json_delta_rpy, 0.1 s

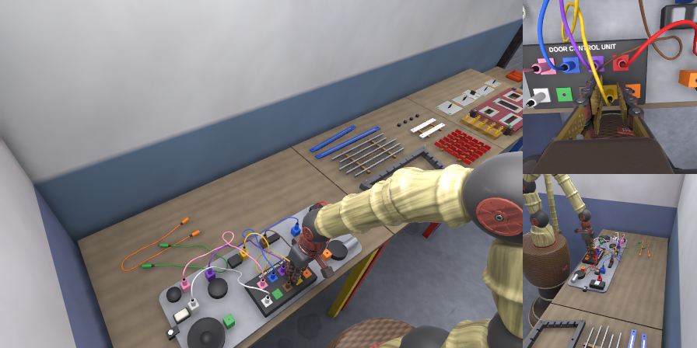R 382 92 893, 8 2 -100, 23 -97 0, 23. Base. Camera 31 411 1755, 64 -31 -70, -38 -92 6

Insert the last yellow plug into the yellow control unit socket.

{"arm": {"position": {"x": -2.9, "y": -0.4, "z": -0.1}}}
